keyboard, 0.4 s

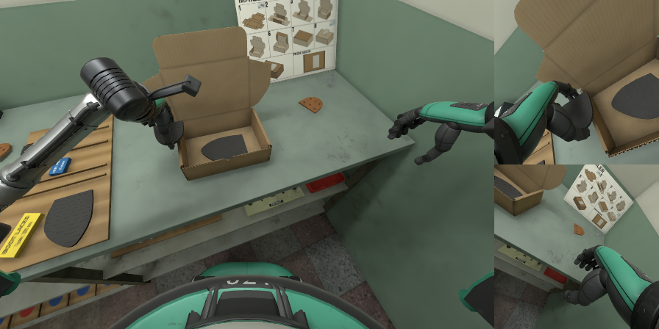R 359 328 266, 0 100 0, -30 0 95, 60, tips 15 9 124, 21 85 126, 4 84 125, -13 85 122, -27 87 109. L -199 356 333, 0 100 0, 31 0 -95, 67, tips 15 -6 125, 24 -88 126, 6 -88 125, -10 -42 56, -22 -42 51. Base. Head 0 50. Camera 478, 0 83 55, 100 0 0

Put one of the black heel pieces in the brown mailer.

L> d85 r1 w24 i1 e1 x15
